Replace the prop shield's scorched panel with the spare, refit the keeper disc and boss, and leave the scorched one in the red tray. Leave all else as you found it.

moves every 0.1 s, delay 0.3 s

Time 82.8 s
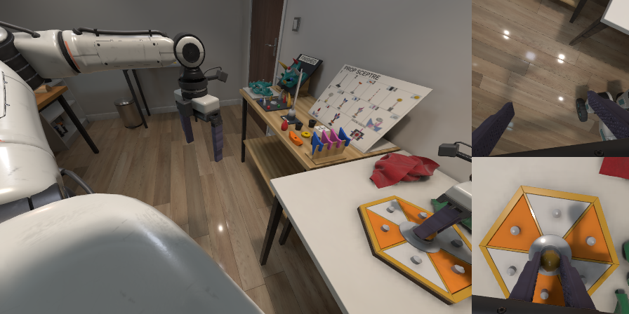C540 R620605302500600500596500526032e605531229 L474582357500600500574500433128e407513325

hold
hold
hold
R500500500500498500500
R501499500500491500500
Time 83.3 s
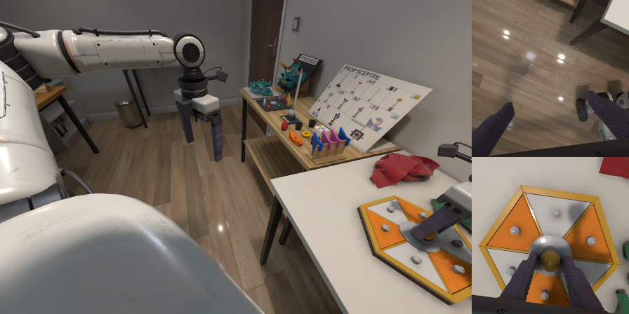C540 R620605302500600500596500526045e604531229 L474582357500600500574500433128e407513325

R501499500500482500500
R500499500500469500500
R500500500500457500500
R500500500500451500500
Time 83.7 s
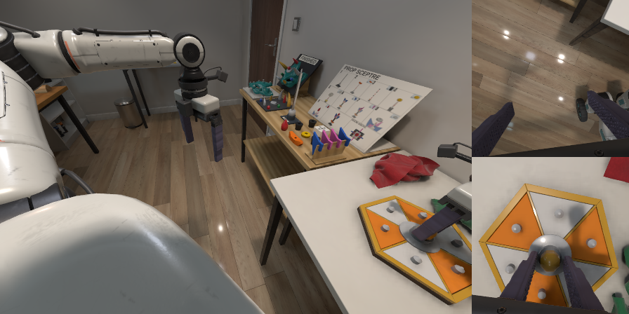C540 R620605302500600500593500536045e604531228 L474582357500600500574500433128e407513325

R500500500500450500500
R500500500500450500500
R500500500500450500500
R500500500500450500500
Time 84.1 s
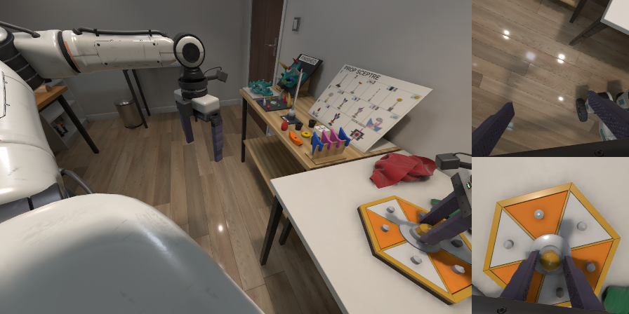C540 R620605302500600500543500590045e605532228 L474582357500600500574500433128e407513325

R500500500500450500500
R500500500500450500500
R500500500500450500500
R500500500500450500500
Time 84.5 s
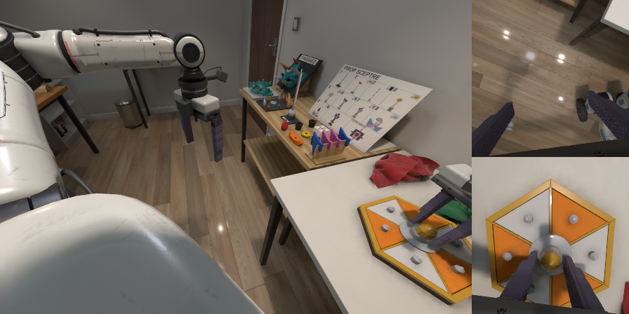C540 R620605302500600500469500595045e605533229 L474582357500600500574500433128e407513325

R500501500500450500500
R500501500500450500500
R500500500500451500500
R500500500500451500500
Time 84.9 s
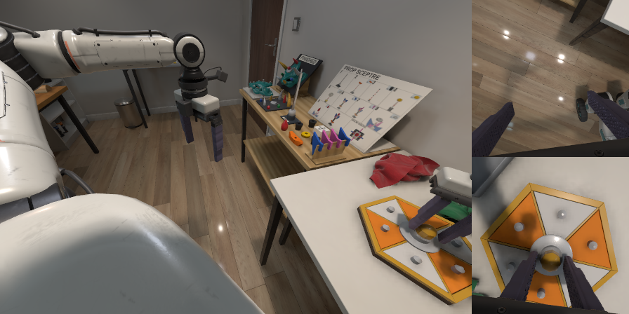C540 R620605302500600500411500546045e605534229 L474582357500600500574500433128e407513325

R500500500500450500500
R500500500500450500500
R500500500500450501500
R500500500500450501500
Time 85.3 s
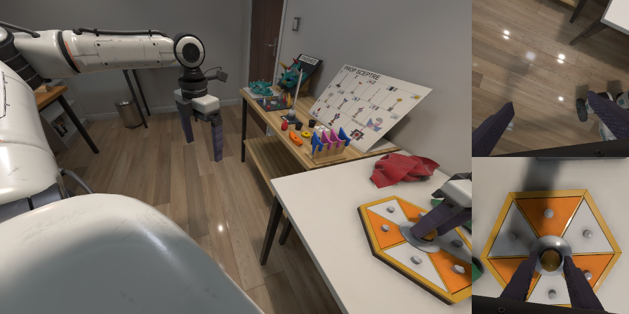C540 R620605302500600500402500482045e605534229 L474582357500600500574500433128e407513325

R500500500500450500500
R500500500500450500500
R500500500500450500500
R500500500500450500500
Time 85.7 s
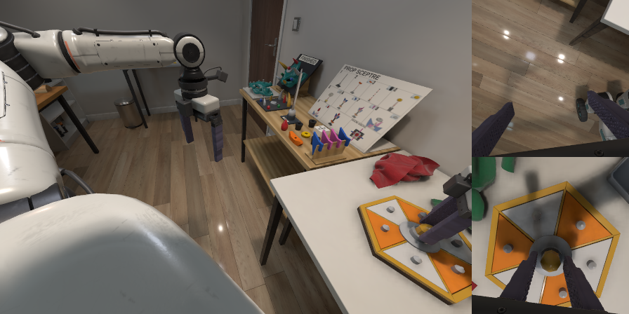C540 R620605302500600500442500418045e605535228 L474582357500600500574500433128e407513325

R500500500500454500500
R500500500500472500500
R500500500500490500500
hold
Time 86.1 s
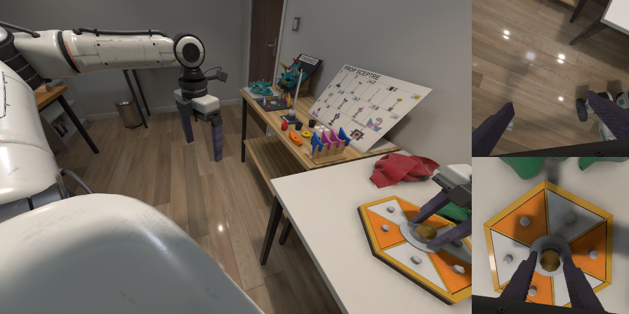C540 R620605302500600500514500401045e605536228 L474582357500600500574500433128e407513325

R500500500500501500460
R500500500500501500460
R500500500500500500460
hold
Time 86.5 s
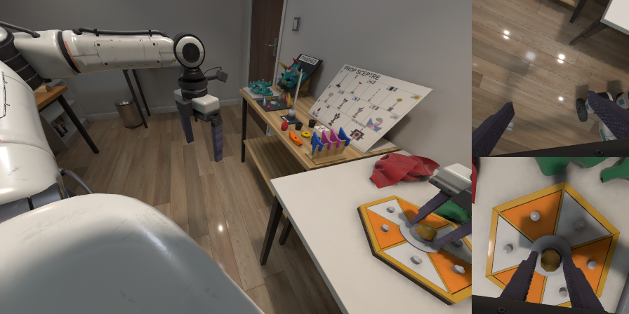C540 R620605302500600500531500405045e605536228 L474582357500600500574500433128e407513325

R500500500500500500490
R500500500500500500490
R500500500500501500490
R500501500500508500500
R500502500500518500500
R500502500500532500500
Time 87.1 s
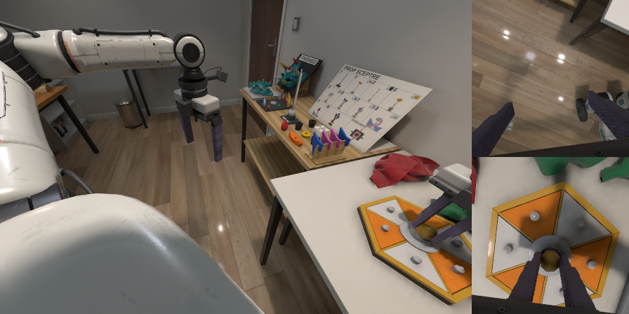C540 R620605302500600500531500405032e605536228 L474582357500600500574500433128e407513325

R500502500500544500500
R500502500500549500500e500497499
R500502500500550500500
R500502500500550500500
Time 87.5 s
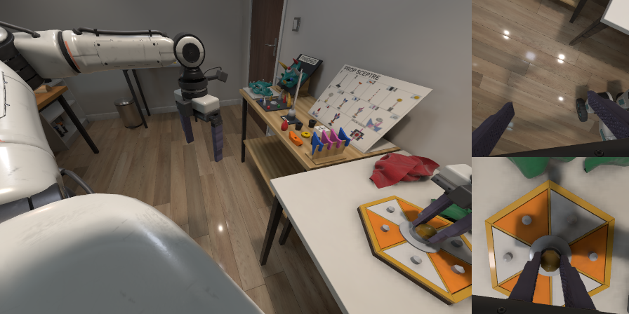C540 R620605302500600500494500400032e605536228 L474582357500600500574500433128e407513325

R500502500500551500500
R500502500500551500500
R500502500500550500500
R500502500500550500500
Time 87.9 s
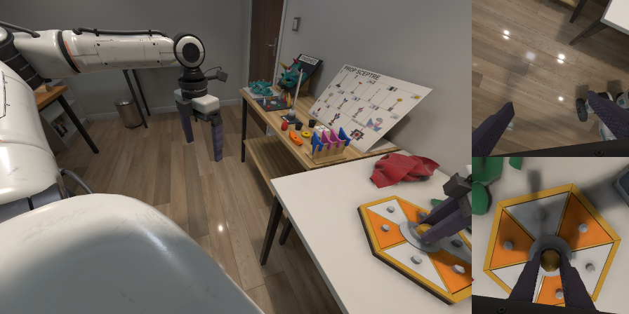C540 R620605302500600500427500432032e605535228 L474581357500600500574500433128e407513325

R500502500500550500500
R500502500500550500500
R500502500500551500500
R500502500500551500500
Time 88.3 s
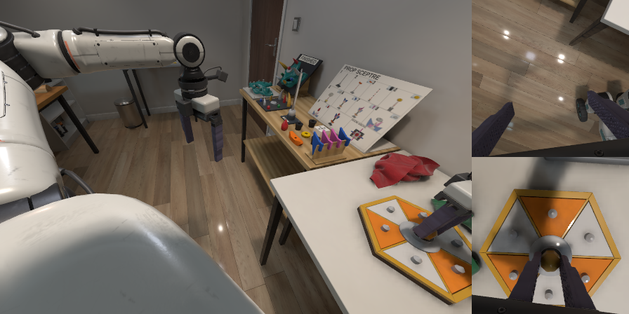C540 R620605302500600500400500502032e605534228 L474581357500600500574500433128e407513325

R501502500500550500500
R501502500500550500500
R501501500500550500500e499495502
R501501500500550500500
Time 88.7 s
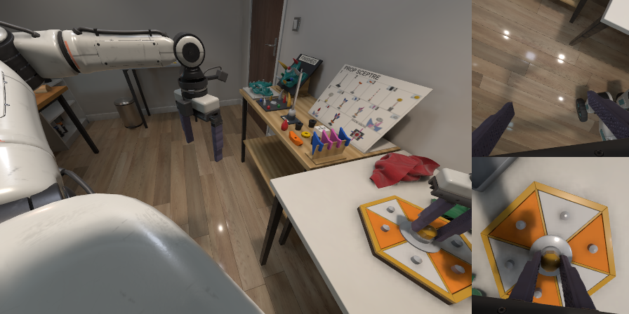C540 R620605302500600500423500564032e605534228 L474581357500600500574500433128e407513325

R501501500500551500500
R501501500500550500500
R501501500500550500500
R501501500500550500500
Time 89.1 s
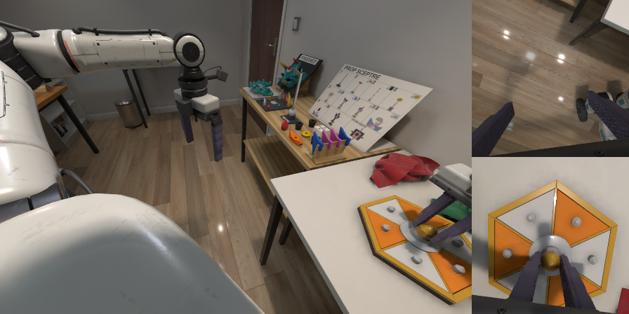C540 R620605302500600500489500599032e605532228 L474581357500600500574500433128e407513325

R501501500500550500500
R501501500500550500500
R501501500500547500500
R501501499500529500500
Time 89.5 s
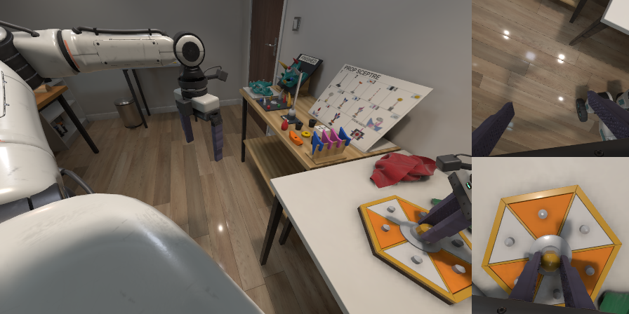C540 R620605302500600500568500573032e605532229 L474581357500600500574500433128e407513325

hold
R500501499500501500500
hold
hold
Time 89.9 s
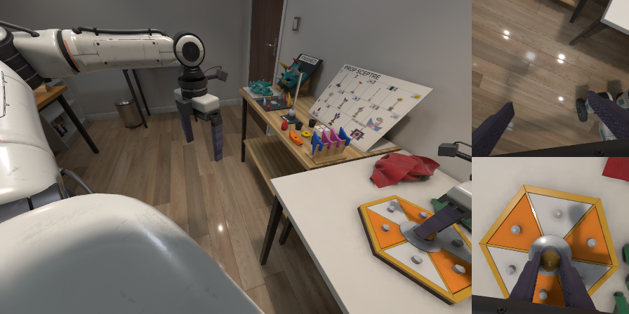C540 R620605302500600500596500527032e604531229 L474581357500600500574500433128e407513324

R500501499500500500513
hold
hold
hold
hold
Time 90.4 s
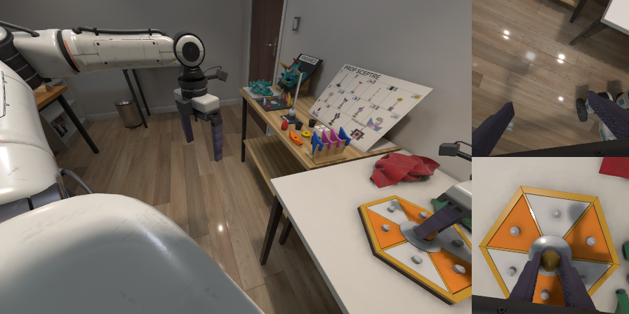C540 R620605302500600500597500526032e604531229 L474581357500600500574500433128e407513324

R500500501
R500500501500498500500
R500499500500491500500
R500499500500482500500
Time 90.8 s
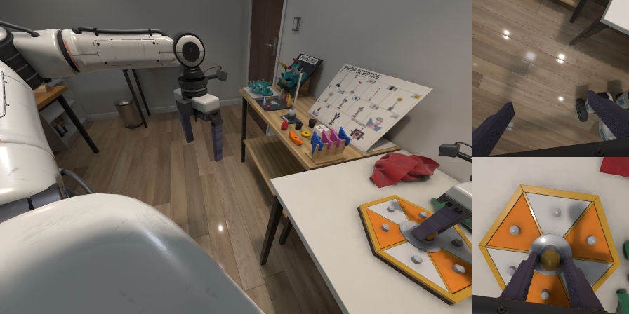C540 R620605302500600500597500526045e604531229 L474581357500600500574500433128e407513325

R500499500500467500500
R500500500500455500500
R500500500500450500500
R500500500500448500500
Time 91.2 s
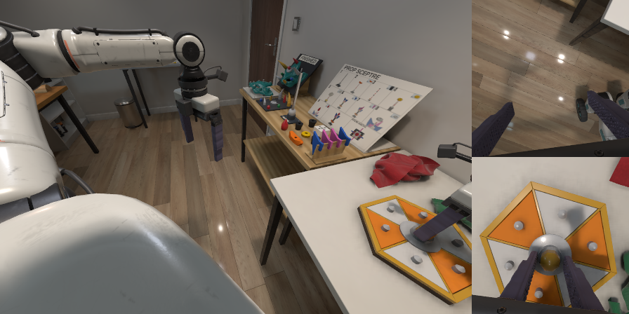C540 R620605302500600500585500553045e604532229 L474581357500600500574500433128e407513325

R500500500500448500500
R500500500500448500500
R500500500500448500500
R500500500500449500500
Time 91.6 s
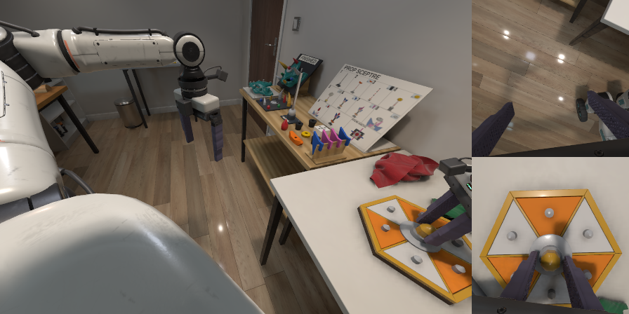C540 R620605302500600500532500595045e605532229 L474581357500600500574500433128e407513324

R500500500500449500500
R500500500500448500500
R500500500500448500500
R500500500500448501500
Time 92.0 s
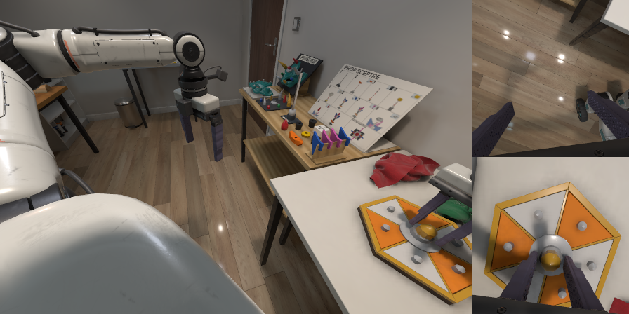C540 R620605302500600500455500589045e605533229 L474581357500600500574500433128e407513324

R500500500500448501500
R500500500500448500500
R500500500500449500500
R500500500500449500500
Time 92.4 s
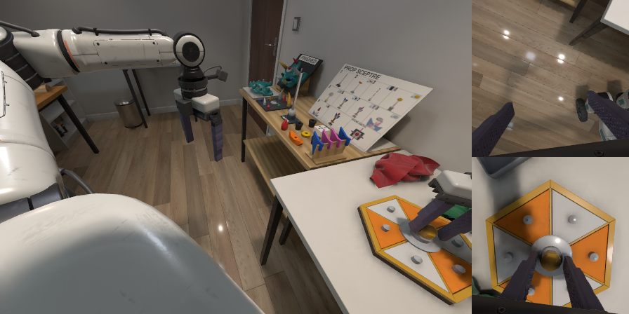C540 R620605302500600500405500530045e605534228 L474581357500600500574500433128e407513324

R500500500500448500500
R500500500500448500500
R500500500500448500500
R500500500500452500500e500497500
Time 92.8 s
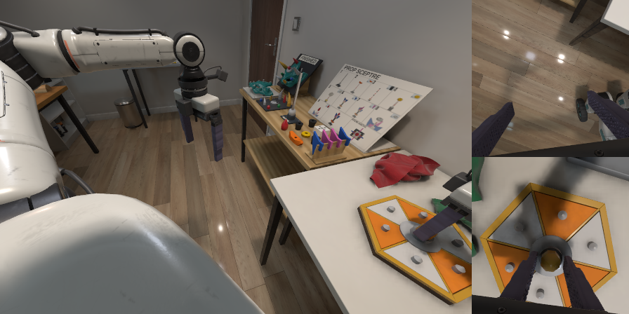C540 R620605302500600500412500453045e605535228 L474581357500600500574500433128e407513324

R500500500500471500500
R500500500500490500500
hold
R500500500500500500460
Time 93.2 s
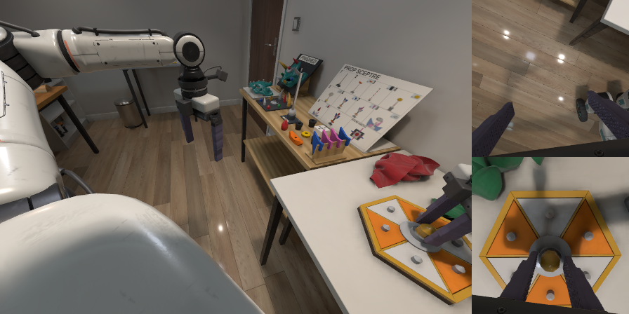C540 R620605302500600500467500405045e605534228 L474581357500600500574500433128e407513325

R500500500500500500460
R500500500500500500460
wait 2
R500500500500501500490
R500500500500502500490
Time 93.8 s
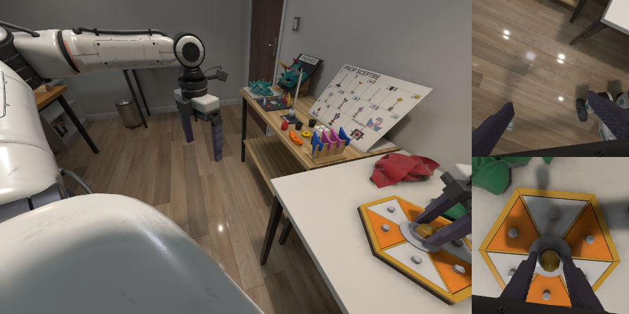C540 R620605302500600500469500405037e605534228 L474581357500600500574500433128e407513325

R500501500500508500490
R500501500500518500500
R500501500500532500500
R500501500500543500500
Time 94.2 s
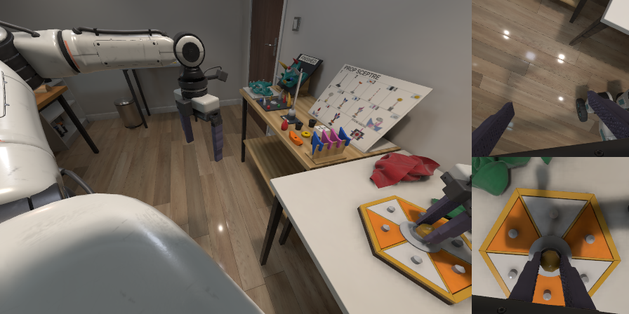C540 R620605302500600500468500405033e605534228 L474581357500600500574500433128e407513325

R500501500500548500500
R500501501500550500500
R500501501500550500500
R500501501500549500500
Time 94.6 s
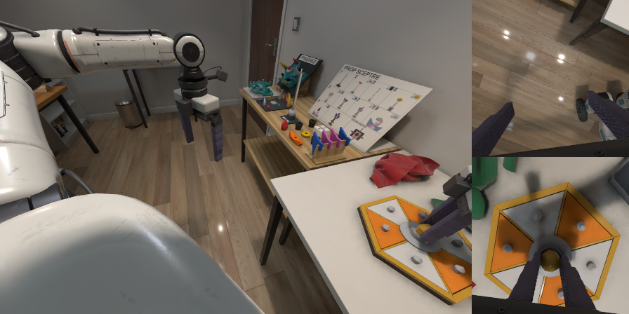C540 R620605302500600500423500436033e605534228 L474581357500600500574500433128e407513325

R500501501500550500500
R500501501500550500500
R501501501500550500500
R501501501500550500500
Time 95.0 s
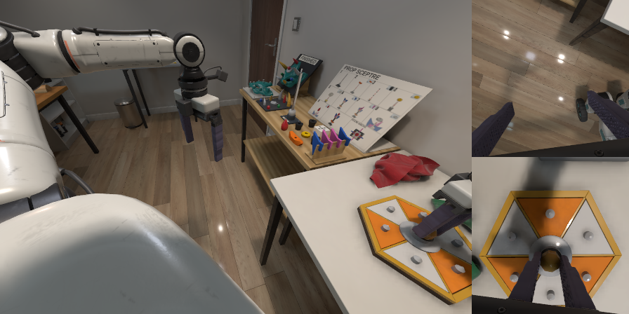C540 R620605302500600500400500497033e605534229 L474581357500600500574500433128e407513325

R501501500500549500500
R501501500500549500500
R501501500500550500500
R501501500500550500500
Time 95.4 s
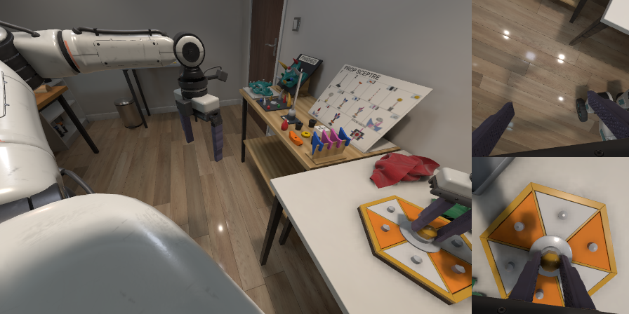C540 R620605302500600500426500568033e605534229 L474581357500600500574500433128e407513325

R501501500500550499500
R501501500500550499500e500496500
R501501500500550500500
R501501500500548500500
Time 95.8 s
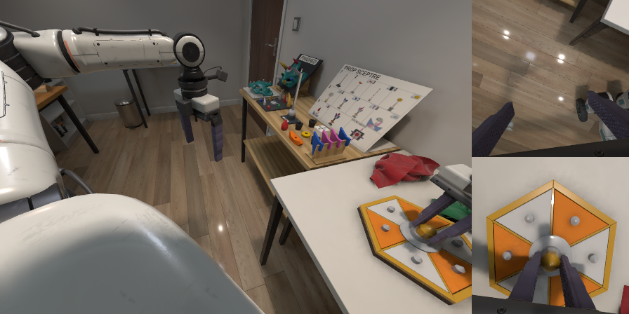C540 R620605302500600500503500600033e605533228 L474581357500600500574500433128e407513325

R501502500500537500500
R501502500500525500500
R501503500500520500500
R501503500500519500500
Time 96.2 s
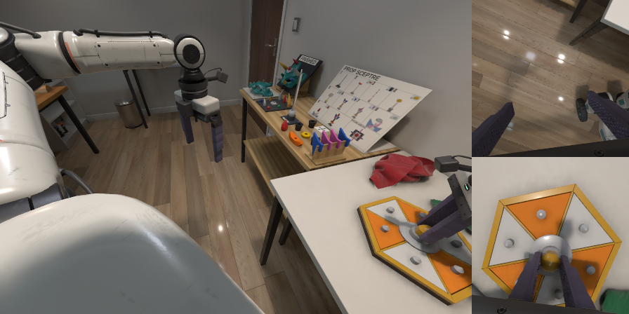C540 R620606302500600500568500573033e605533228 L474582357500600500574500433128e407514325

R500503499500518500500
R500503499500516500500
R500503499499516500500
R500503499499515500500
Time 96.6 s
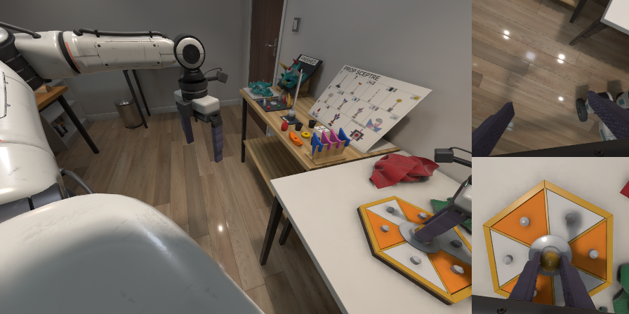C540 R620606302500600500588500548033e605533228 L474582357500600500574500433128e407514325

R500503500500510500500
R500503500
hold
hold
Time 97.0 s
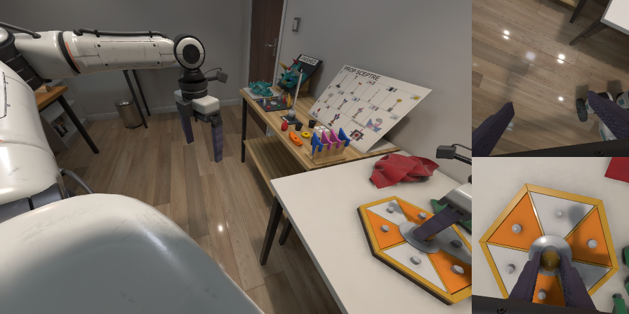C540 R620606302500600500596500529033e605533228 L474582357500600500574500433128e407514325

R500500500500500500500
hold
hold
hold
R500500500500500500519
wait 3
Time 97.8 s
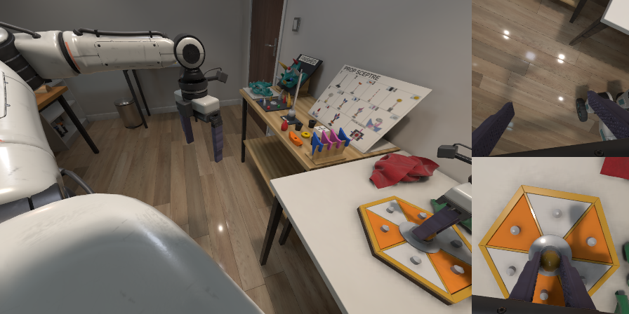C540 R620606302500600500596500528033e605533228 L474582357500600500574500433128e407514325

hold
hold
R500494500
R500477500499501500500
R500463499500500500538
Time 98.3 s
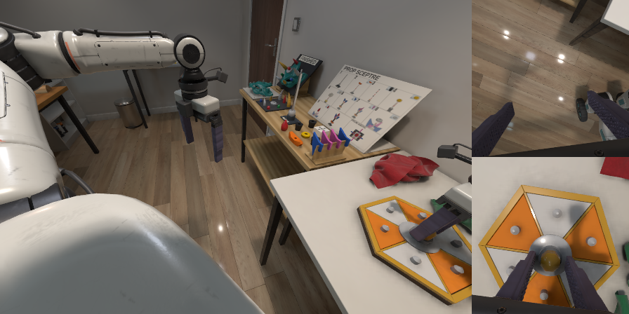C540 R620606302500600500596500527052e605533228 L474582357500600500574500433128e407514325

R500459497500498500500
R502461491500497500500
R504464482500496500500
R506471472499495500500
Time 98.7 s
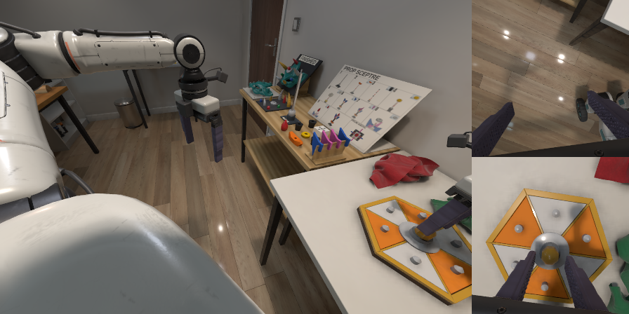C540 R620595301500600500596500528052e604526228 L474582357500600500574500433128e407514325

R508481463499495501500
R509491459500495501500
R510497457500495500500
R509499460499496500500
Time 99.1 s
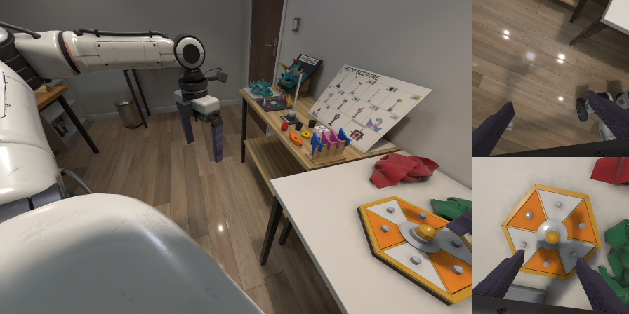C540 R622580292501600500594499534090e609520216 L474582357500600500574500433128e407514325

R506500468499497501500
R504500479
R502500491
R501500498
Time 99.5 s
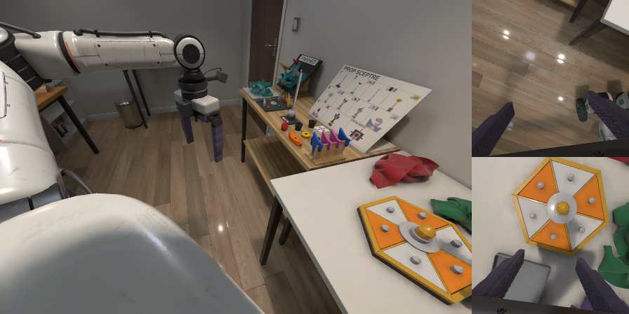C540 R626579276501600500592499540090e614520202 L474582357500600500574500433128e406514325

hold
hold
hold
hold
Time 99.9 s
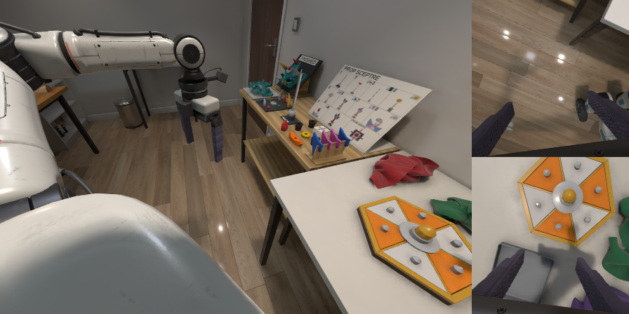C540 R627579270500600500591500541090e615520196 L474582357500600500574500433128e407514325

hold
hold
hold
hold
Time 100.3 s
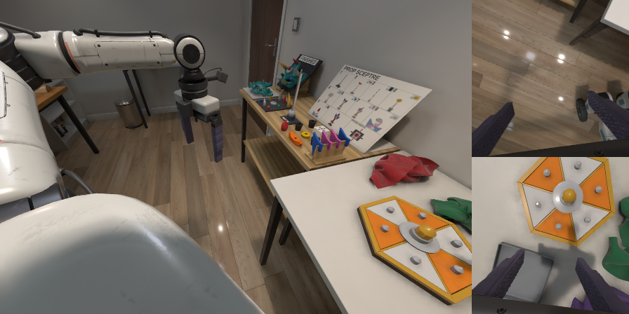C540 R627579270500600500591500541090e615520197 L474582357500600500574500433128e407514325

hold
hold
hold
hold
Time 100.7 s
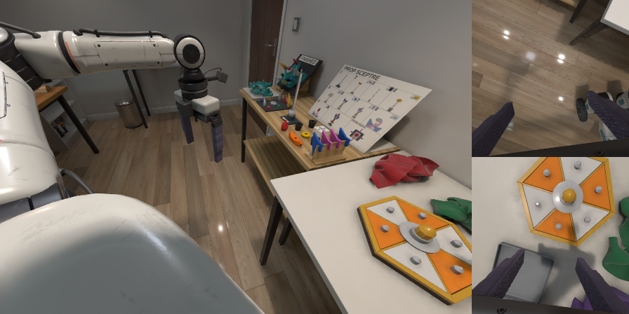C540 R627579270500600500591500541090e615520197 L474582357500600500574500433128e407514325

done
